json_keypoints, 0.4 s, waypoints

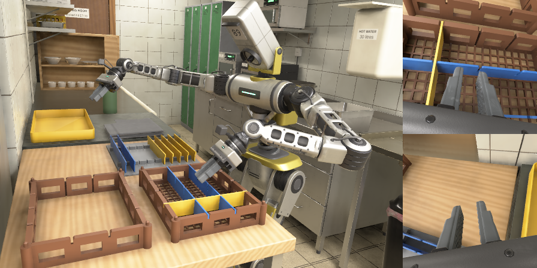R 574 -448 227, 75 16 -64, 20 -98 0, 20. L 502 210 101, 71 -26 -66, -35 -94 0, 20. Base. Camera 1075 920 497, -60 -75 -28, -79 61 6
{"right": {"points": [483.8, -466.7, 304.3, 569.8, -428.0, 227.4, 578.1, -467.5, 227.4]}, "left": {"points": [416.9, 241.3, 179.7, 494.5, 190.9, 100.7, 508.6, 228.6, 100.7]}, "base": [0.0, 0.0, 0.000]}

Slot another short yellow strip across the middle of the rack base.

{"right": {"points": [484.0, -466.5, 304.6, 570.0, -427.7, 227.8, 578.3, -467.3, 227.7]}, "left": {"points": [411.0, 134.4, 184.0, 454.7, 53.7, 104.1, 485.2, 80.0, 104.4]}}
